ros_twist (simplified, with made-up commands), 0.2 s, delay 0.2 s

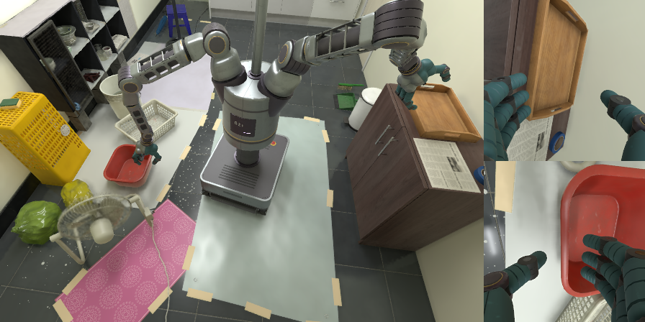R 255 -727 204, 6 -24 -97, 24 -94 25, 70, tips 0 -50 232, 37 48 234, 0 48 234, -37 48 234. L -197 859 999, -40 68 -62, -30 54 79, 145, tips 0 88 232, 37 -85 235, 0 -85 235, -37 -85 235. Camera 1103 293 1772, -57 -17 -81, -33 94 3

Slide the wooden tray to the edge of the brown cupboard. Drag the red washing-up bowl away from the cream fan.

right_twist: {linear: {x: 0.003, y: 0.001, z: 0.000}, angular: {x: 0.00, y: 0.00, z: 0.00}}
right_gripper: {position: 0.071}
right_thumb: {thumb_x: 0.000, thumb_y: 0.000, thumb_z: 0.000}
right_index: {index_x: 0.000, index_y: 0.000, index_z: 0.000}
right_middle: {middle_x: 0.000, middle_y: 0.000, middle_z: 0.000}
right_ring: {ring_x: 0.000, ring_y: 0.000, ring_z: 0.000}
left_twist: {linear: {x: -0.012, y: -0.006, z: -0.001}, angular: {x: -0.01, y: 0.01, z: 0.06}}
left_gripper: {position: 0.145}
left_thumb: {thumb_x: 0.000, thumb_y: 0.000, thumb_z: 0.000}
left_index: {index_x: 0.000, index_y: 0.000, index_z: 0.000}
left_middle: {middle_x: 0.000, middle_y: 0.000, middle_z: 0.000}
left_ring: {ring_x: 0.000, ring_y: 0.000, ring_z: 0.000}
